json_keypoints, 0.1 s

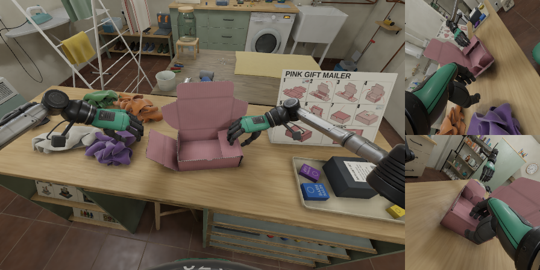R 514 -135 69, -2 39 -92, -10 91 39, 37, tips 14 20 124, 21 73 125, 4 73 126, -13 74 122, -28 75 109. L 480 250 133, 22 -10 -97, -10 99 -13, 34, tips 15 -23 124, 21 -71 125, 4 -73 125, -12 -74 122, -28 -75 109. Base. Head 0 46. Camera 91 1 571, 68 0 -73, 0 -100 0
{"right": {"points": [516.6, -181.7, 179.9, 516.7, -161.1, 58.2, 510.8, -108.6, 80.7], "thumb": [14.5, 20.5, 124.0], "index": [20.8, 72.9, 125.1], "middle": [4.0, 72.9, 125.6], "ring": [-12.5, 74.0, 122.0], "little": [-27.6, 75.4, 109.2]}, "left": {"points": [453.2, 261.9, 249.2, 476.9, 276.2, 129.4, 482.4, 223.0, 136.2], "thumb": [15.1, -23.0, 123.7], "index": [21.1, -71.5, 125.1], "middle": [4.0, -72.5, 125.0], "ring": [-12.4, -74.1, 121.9], "little": [-27.8, -75.3, 109.4]}, "base": [0.0, 0.0, 0.000], "head": [0.001, 0.798]}

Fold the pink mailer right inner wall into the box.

{"right": {"points": [517.2, -184.5, 173.9, 516.1, -158.9, 54.8, 512.0, -119.9, 70.7], "thumb": [14.6, 20.3, 124.0], "index": [20.8, 73.0, 125.1], "middle": [4.7, 62.8, 123.2], "ring": [-12.5, 74.1, 122.0], "little": [-27.6, 75.6, 109.1]}, "left": {"points": [452.4, 264.4, 226.3, 478.4, 277.1, 106.4, 484.0, 221.2, 115.2], "thumb": [15.1, -20.8, 123.9], "index": [21.3, -72.5, 125.3], "middle": [4.1, -73.0, 125.2], "ring": [-12.5, -74.6, 121.8]}, "base": [0.0, 0.1, 0.001], "head": [0.003, 0.797]}
